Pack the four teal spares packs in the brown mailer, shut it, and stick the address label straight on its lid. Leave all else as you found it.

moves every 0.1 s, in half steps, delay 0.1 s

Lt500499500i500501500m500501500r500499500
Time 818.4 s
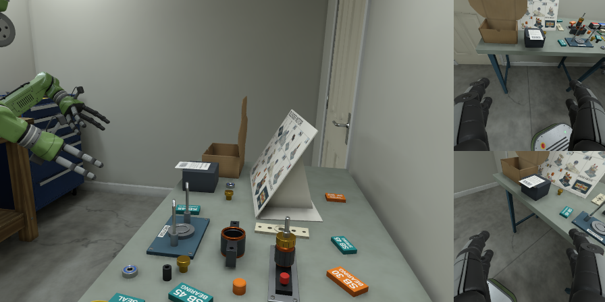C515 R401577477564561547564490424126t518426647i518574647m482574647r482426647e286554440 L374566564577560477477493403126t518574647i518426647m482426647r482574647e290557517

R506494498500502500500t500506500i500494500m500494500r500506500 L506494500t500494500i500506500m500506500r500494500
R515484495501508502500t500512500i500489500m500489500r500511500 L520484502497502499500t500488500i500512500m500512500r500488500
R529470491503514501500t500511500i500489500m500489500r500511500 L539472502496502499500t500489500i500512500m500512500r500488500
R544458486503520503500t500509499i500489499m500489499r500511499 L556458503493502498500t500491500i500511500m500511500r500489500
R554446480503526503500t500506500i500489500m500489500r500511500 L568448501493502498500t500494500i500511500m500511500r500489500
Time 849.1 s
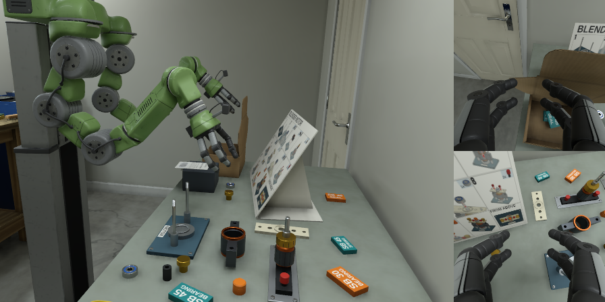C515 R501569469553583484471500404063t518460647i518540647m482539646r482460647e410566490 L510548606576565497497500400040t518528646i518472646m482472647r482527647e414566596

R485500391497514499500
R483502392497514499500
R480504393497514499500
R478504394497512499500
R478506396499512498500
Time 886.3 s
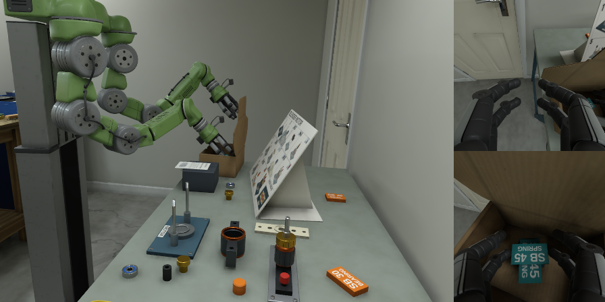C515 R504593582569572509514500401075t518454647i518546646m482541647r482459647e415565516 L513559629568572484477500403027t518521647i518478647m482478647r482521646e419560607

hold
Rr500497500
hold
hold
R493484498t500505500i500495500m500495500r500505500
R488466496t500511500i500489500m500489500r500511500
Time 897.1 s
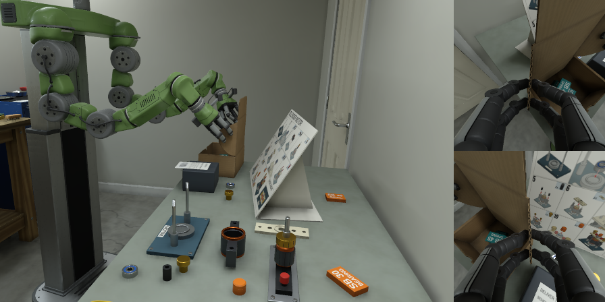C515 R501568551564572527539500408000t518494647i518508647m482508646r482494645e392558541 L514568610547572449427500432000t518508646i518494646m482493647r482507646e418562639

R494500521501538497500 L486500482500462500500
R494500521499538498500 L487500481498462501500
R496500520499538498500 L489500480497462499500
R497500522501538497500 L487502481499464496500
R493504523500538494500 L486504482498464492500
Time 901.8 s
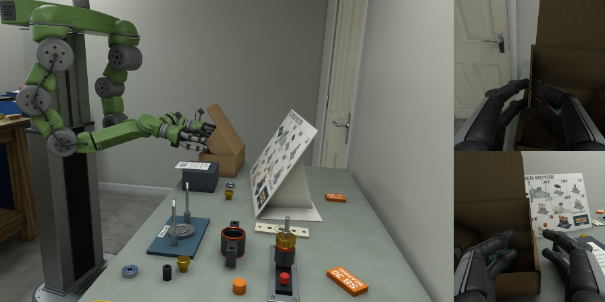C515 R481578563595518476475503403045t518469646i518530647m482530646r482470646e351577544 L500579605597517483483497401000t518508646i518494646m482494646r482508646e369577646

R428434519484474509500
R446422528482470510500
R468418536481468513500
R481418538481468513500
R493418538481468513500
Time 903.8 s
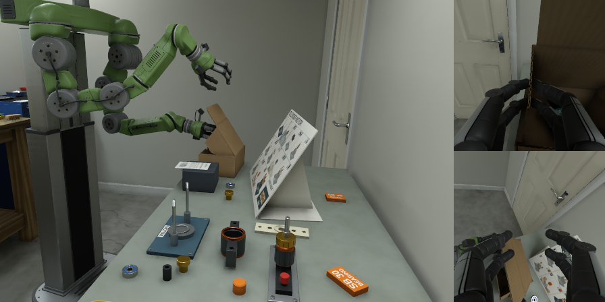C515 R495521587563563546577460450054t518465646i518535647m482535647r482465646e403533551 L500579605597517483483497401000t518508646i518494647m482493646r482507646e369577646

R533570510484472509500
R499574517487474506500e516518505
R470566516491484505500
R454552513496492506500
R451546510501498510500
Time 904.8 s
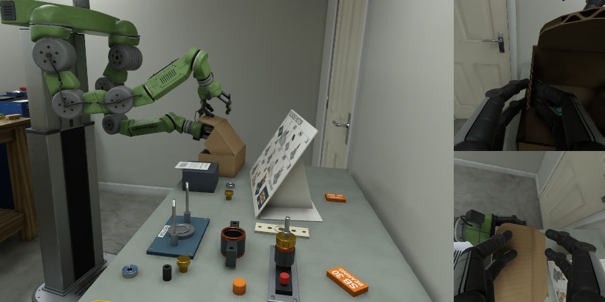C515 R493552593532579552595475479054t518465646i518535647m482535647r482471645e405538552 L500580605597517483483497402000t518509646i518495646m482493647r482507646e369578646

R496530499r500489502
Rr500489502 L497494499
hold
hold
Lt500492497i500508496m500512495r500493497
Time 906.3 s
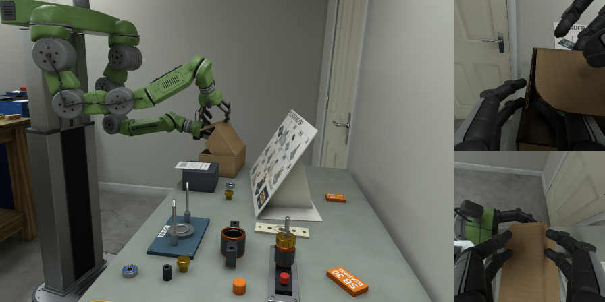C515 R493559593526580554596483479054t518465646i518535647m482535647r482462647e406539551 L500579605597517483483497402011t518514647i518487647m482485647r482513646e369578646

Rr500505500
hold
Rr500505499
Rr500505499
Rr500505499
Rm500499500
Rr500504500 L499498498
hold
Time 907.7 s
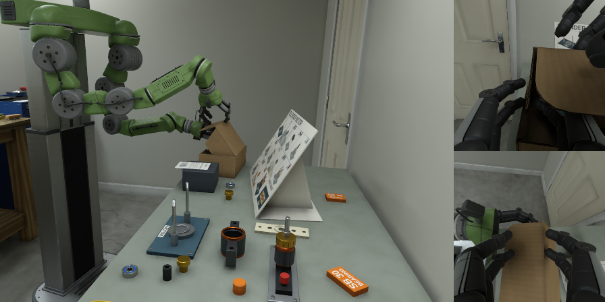C515 R493559593526580553596483479054t518465646i518535647m482535647r482465647e406539551 L500579605597517483483497402012t518514647i518486647m482485647r482514646e369578646

L438488510
L427486515500498500500
L438496535500486500500
L462506552500474500500
Rr500502500 L489520563499466503500
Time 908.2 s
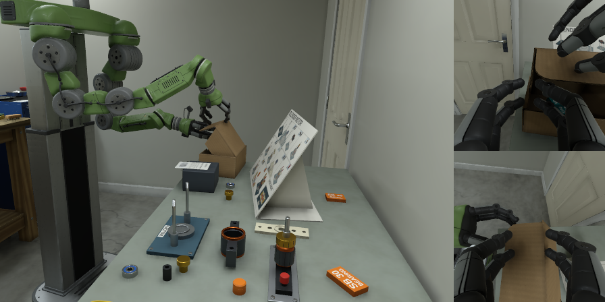C515 R492558593526580553596483479054t518465646i518535647m482535647r482466647e406539551 L486577609597518486487497401016t518516647i518484647m482484647r482516647e357574654

L509534565498464507500
L527540563494468515500
Rr500502500 L541540560488472521500
L552534555483476525500
L560532550482480527500
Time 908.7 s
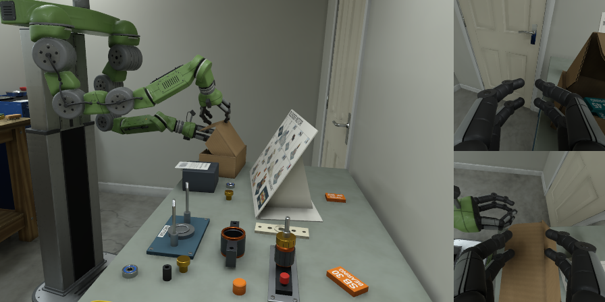C515 R493559593526580553596483479054t518465646i518535647m482535647r482466647e406539551 L490586626595528512515493401016t518516647i518484647m482484647r482516647e360576650

L569526545478484528500
Rr500502499 L577520536475490527500
L581512522473496526500
L583504509472500524500
Rr500501500 L579498491472506524500
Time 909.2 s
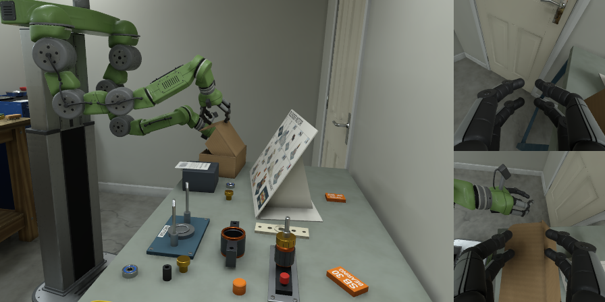C515 R493559593526580553596483479054t518465646i518535647m482535647r482466646e406539551 L506593637585550516529480406016t518516647i518484647m482484647r482516647e382579639

L574492476472510524500
L563488462471514522500
L552486453473518521500
L540486449475522521500
L533486445475524519500
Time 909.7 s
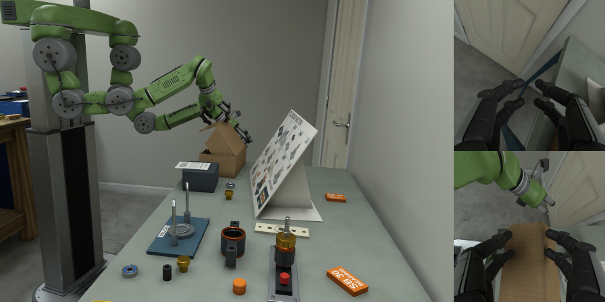C515 R493559593526580553596482479054t518465646i518535647m482535647r482465646e406539551 L527593630571570492527462412016t518516647i518484647m482484647r482516647e409573638

L526486445477524518500
Rr500502501 L522488444478526518500
L515490444481528519500
R497500499500500500500 L511490444483528518500
L507490445483530518500
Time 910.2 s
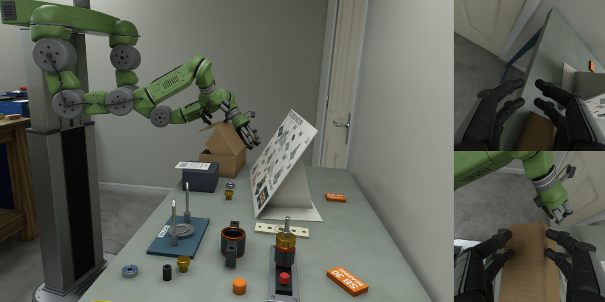C515 R493559593526580553596482479054t518465646i518535647m482535647r482465647e406539551 L534591614553576463515448416016t518516647i518484647m482484647r482516647e427564638

Rr500501500 L505492446485530518500
R498500501 L502492447485530518500
Rm500499499 L497496446487532517500
L493496447489532516500
L489498449489532516500
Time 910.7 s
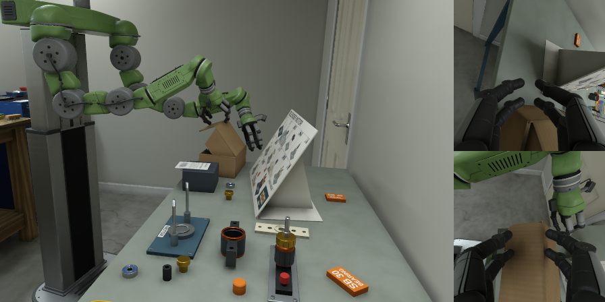C515 R493559593526581553596483479054t518465646i518535647m482535647r482465647e406539551 L535589601529577443504439421016t518516647i518484647m482484647r482516647e442554638

Rm500499500 L484500451490532516500
L481502454492532515500
L474504460492530515500
R497500499 L472506467494528513500
R499512498498500494500 L476506478497522509500
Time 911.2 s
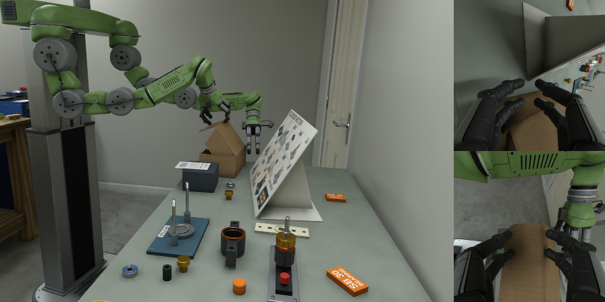C515 R493559593526581553596483479054t518465646i518535647m482534646r482465647e406539551 L531590588499573432490432427016t518516647i518484647m482484647r482516647e455541634

R504524499499500490500m500500501r500502499 L481504487498514507500
R506536498498500488500 L485502494
R507540496498500488500 L491502497500500500500
R507544496499500490500
R508544498499500492500m500499500
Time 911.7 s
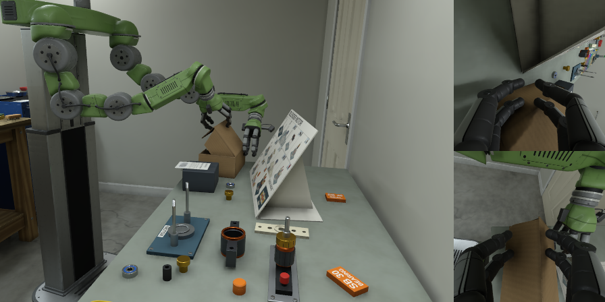C515 R495565593532579552595476479054t518465646i518535647m482535647r482465646e403544551 L526591584484571431484429431016t518516647i518484647m482484647r482516647e459536633

R506540498498500494500
R501534497498500494500 Lm500500499
R499522498r500502501
Rm500499499r500503501
hold
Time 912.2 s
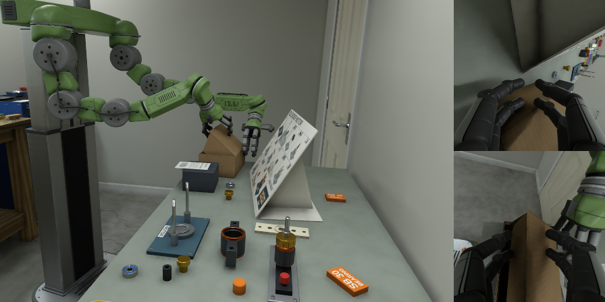C515 R496574592535578551593471480054t518465646i518535647m482536647r482464646e401549551 L526591583484571431484429431016t518516647i518484647m482484646r482516647e459536633

Rm500498499
Rm500498500
Rr500504500
R497502499501500497500
R493506498500502494500m500497500
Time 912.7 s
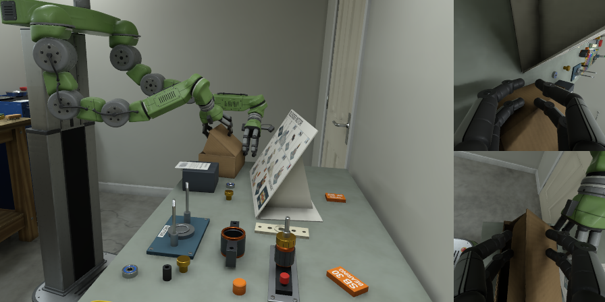C515 R496574592536578551593471480054t518465646i518535647m482536646r482464647e401549551 L526591583484571431485429431016t518516647i518484647m482484646r482516647e459536633

R489512497498504488500r500504500 Lm500500501
R482518497496504482500
R480520496496502482500 L496498499
R482518497498502494500m500496500
R487516498501502510500m500494500
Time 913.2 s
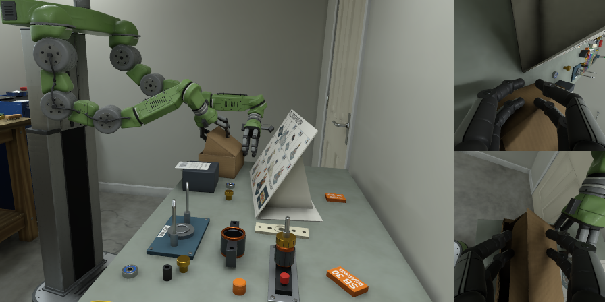C515 R493577592546575548589460478054t518465646i518535647m482538647r482465647e393556551 L526591584485571431485429431016t518516647i518484647m482484647r482516647e459537633

R491514499505500522500
R495514497507500529500m500491499r500504499
R496514499509500535500m500491499
R496516499507500535500m500491499
R495516497507500534500m500490499r500506499
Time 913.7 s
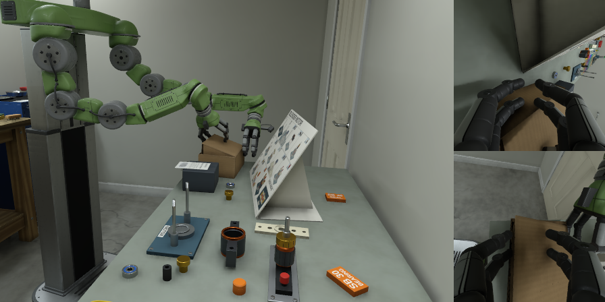C515 R492580592529580553595481477054t518465646i518535647m482538647r482463647e398551551 L526591583485571431485429431016t518516647i518484647m482484647r482516647e459537633

R495516497507500527500
R495518497505500522500m500489499r500507498
R494518500502500514500m500489499
R496510499r500502499
R496508499501500504500
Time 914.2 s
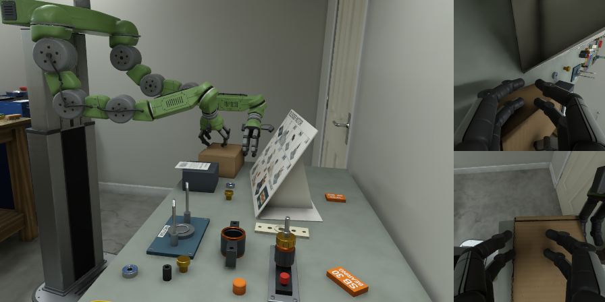C515 R491583592515582556597498476054t518465646i518535647m482532646r482468645e406545550 L526591583485571431485429431016t518516647i518484647m482484647r482516647e459537633

Rm500496500r500499501
hold
R496500499t500504500i500496500m500494500r500503501 L500492500t500499499i500502499m500502499r500498499
R494486500i500495500m500495500r500504501 L508480504t500495498i500508497m500507497r500493497
R489472493499502498500t500505500i500495500m500497501r500504501 L512466504499502498500t500499500i500502500m500501500r500499500
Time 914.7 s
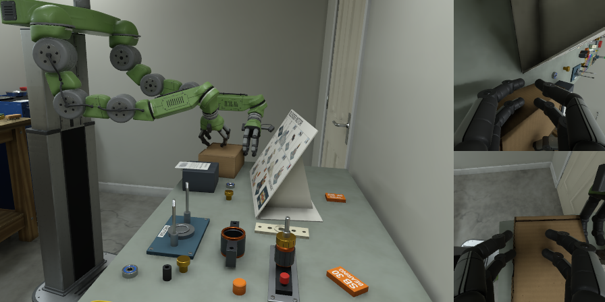C515 R491583592514582556597500476051t518467646i518533647m482528646r482469646e406545550 L527590584485571431485429431015t518516646i518485647m482485647r482515647e459537633

R477466476494502489500t500505500i500495500r500504500e473510494 L508460504499508490500t500497499i500506498m500506498r500494498
R465474457487504481500i500495500r500503500e450528489 L500462500497516484500t500494498i500510496m500510496r500490496
R454484443483504474500t500501500i500497500m500497500r500503500e433540488 L491468497497522478500t500501501i500499501m500499501r500501501e506490500
R453490440482504470500t500505499i500492498m500491498r500509498e460522492 L488472496496524474500t500501501i500499501m500499501r500501501e493510498
R453496440482504470500t500501500i500499500m500499500r500501500 L486476496495526472500t500503502i500493503m500494503r500506503
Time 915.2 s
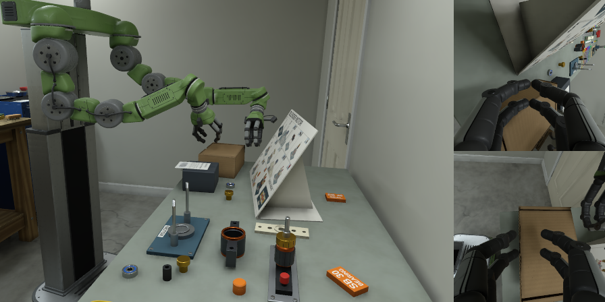C515 R484577583528584547595483474039t518472646i518527647m482525647r482474646e396550548 L529582584485571431468431435003t518512645i518492645m482491645r482509645e461532633

R454502443481506468500t500501500m500502500r500499500 L486480496494526475500
R457504447482508470500r500496501 L489478497494526475500
R461504445480508471500 L489480497496526474500
R462506447480506471500 L489480497496526474500
R460508448480506471500 L487482498496526474500
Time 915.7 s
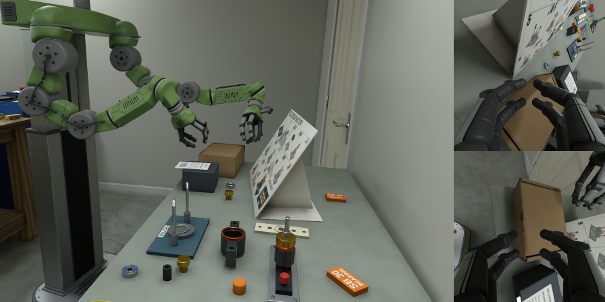C515 R474577568553579530585453474036t518474646i518526647m482525647r482474646e374560546 L526577584486571431438440450010t518513647i518487647m482487647r482513647e458536633

R460508450480506471500 L485482501494526475500
R460506450480508471500 L485482501494526475500
R460506450482508470500 L485482501496526474500
R460506448482508470500 L485484501496526474500
R458506449479508469500 L485484501496526474500
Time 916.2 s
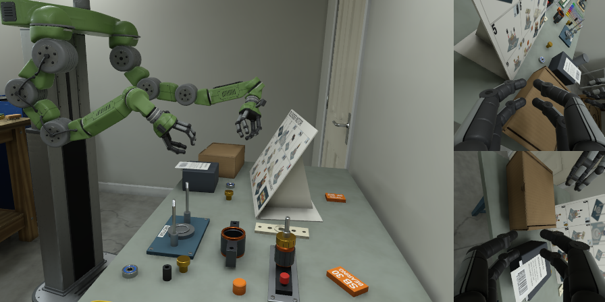C515 R465579554574566514567429480036t518474646i518526647m482526647r482474646e350568545 L523572584487571431415456470010t518513647i518487647m482487647r482513647e455539633

R455504447479508469500 L485484501494526475500
R453502446480508471500 L486482502494526475500
R453498446480508471500 L486484502494526477500
R453494448482508472500 L486484502496526476500
R457492453486506475500 L484484503496528474500
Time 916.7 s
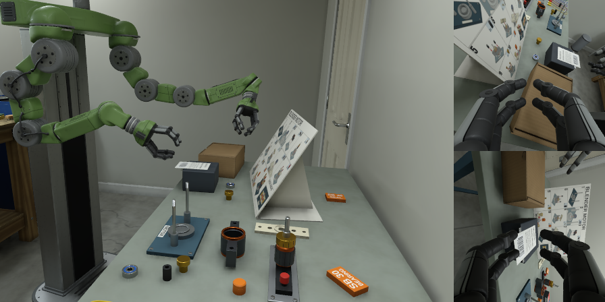C515 R453578539589545498545411492036t518474646i518526647m482526647r482474646e325569548 L520568584487571431403476494010t518513647i518487647m482487647r482513647e453541633

R467494464488506483500 L482482504494528475500
R478496478492504488500 L485482505494526477500
L485482505494524477500
R497500497 L487484504496522480500
L489488504498516486500
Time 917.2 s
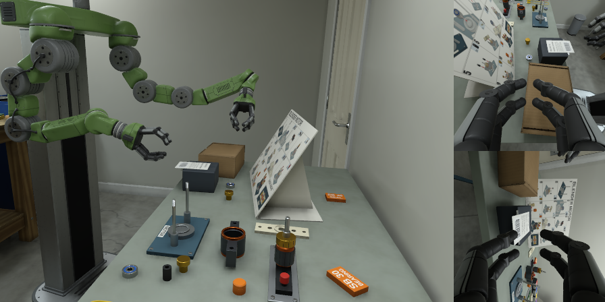C515 R447577532594534492534406497036t518474646i518526647m482526647r482474646e314567554 L517564585486571430401497516010t518513647i518487647m482487647r482513647e451542634

L492492502499510492500
L494496502499504496500
hold
L498498501
hold
R500504500t500503500i500496500m500496500r500504500
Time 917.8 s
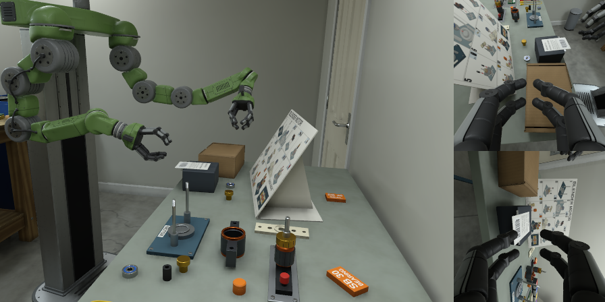C515 R447577532594534492534406497036t518474646i518526647m482526647r482474646e314567554 L515563586486570430403504524010t518513647i518487647m482487647r482513647e451542634

R504516501t500504500i500495500m500495500r500505500e507512496
R511532501500502500500m500495500
R519548500t500504500i500495500m500495500r500505500
R525552498500502500500t500504500i500495500m500495500r500505500
R528544497t500504500i500495500m500495500r500505500
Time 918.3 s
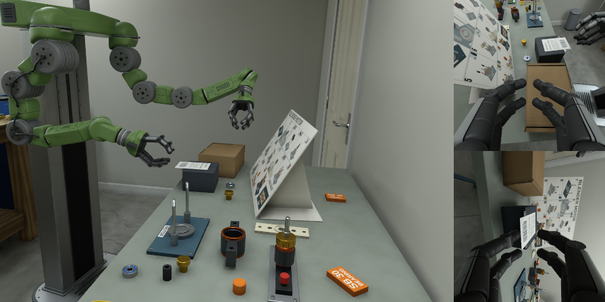C515 R451585532594534491534406497025t518479646i518520647m482520647r482480646e316570552 L515563586486571431403504524010t518513647i518487647m482487647r482513647e451542634

R531530498t500504500i500495500m500495500r500505500
R531514498t500504500i500495500m500495500r500505500
R527504498t500504500i500495500m500495500r500505500
R522500497t500504500i500495500m500495500r500505500
R516500497t500504500i500495500m500495500r500505500
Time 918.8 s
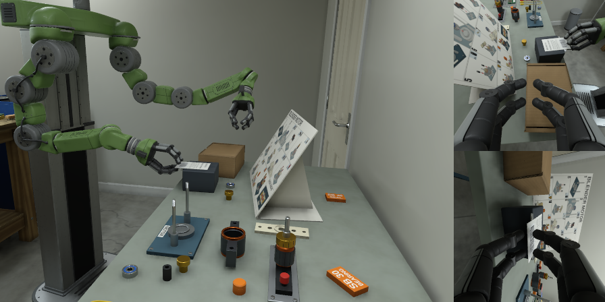C515 R459591532594534491534406497012t518485646i518513647m482513647r482487647e324574550 L516563586486571430403504524010t518513647i518487647m482487647r482513647e451542634

R508500499t500504501i500495500m500495500r500505500
R500498500t500504501i500495500m500495500r500505500
Rt500504500i500495500m500495500r500505500
Rt500506500i500496500
Rt500502499i500498499m500497499r500503499
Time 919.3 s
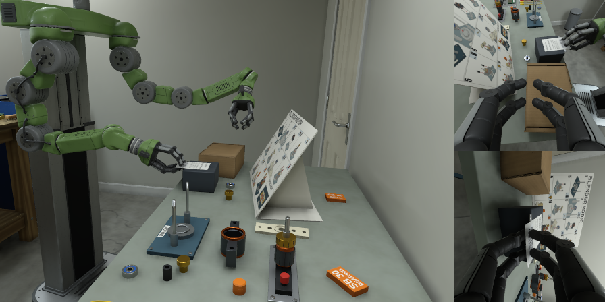C515 R461591531593534491534406497000t518491647i518507647m482508647r482492647e326575550 L515563586486571430403504524010t518513647i518487647m482487647r482513647e451542634

Rt500504498i500493496m500492496r500508496
Rt500507496i500488494m500487494r500512494
Rt500509496i500486493m500486493r500514493
R494488500t500508496
R490474501
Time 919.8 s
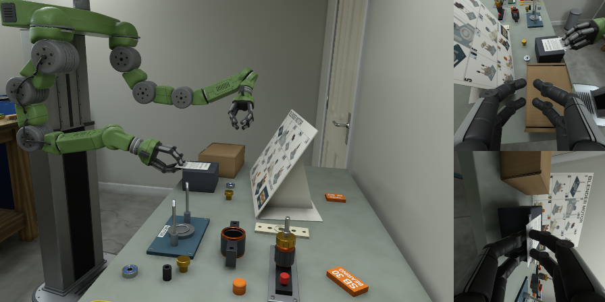C515 R461591531594534491534406497000t518493646i518507647m482507647r482493647e326575550 L516563586486570430403504524010t518513647i518487647m482487647r482513647e451542634

R485458501
R482444502t500506497
R490436508m500486493
R501434516
R527446537
